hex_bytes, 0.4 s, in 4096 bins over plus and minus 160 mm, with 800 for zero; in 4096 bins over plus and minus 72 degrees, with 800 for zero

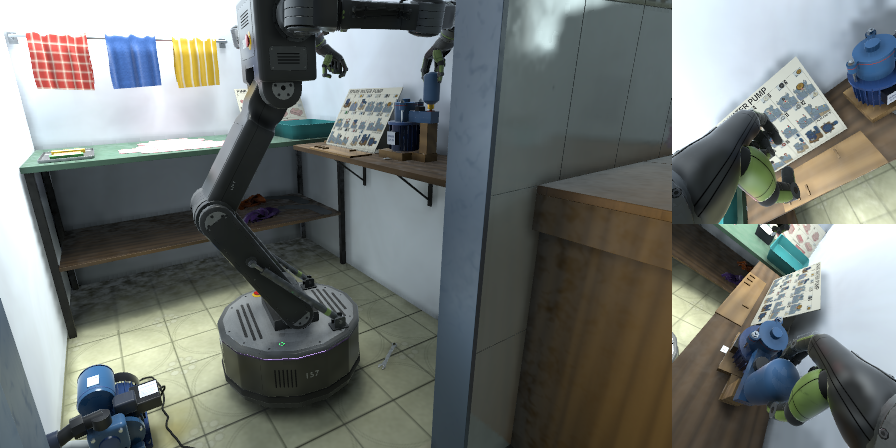R 342 -21 1509, 0 100 -1, -39 1 92, 51, tips 14 13 124, 24 80 125, 6 78 124, -9 40 62, -21 39 56. L -4 -38 1763, 0 100 0, -86 0 -51, 20, tips 17 -23 106, 17 -71 107, 6 -44 74, -9 -40 66, -22 -39 60. Base. Camera 1027, -1 32 95, 100 3 0

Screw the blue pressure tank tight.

7FA7E08027FB801C49A2480180C7FD7FD7E77FB8008008008017FF7ED7FE80E7E77FB805800800800800CB0800800800800800800800800800800800800800800800800800800
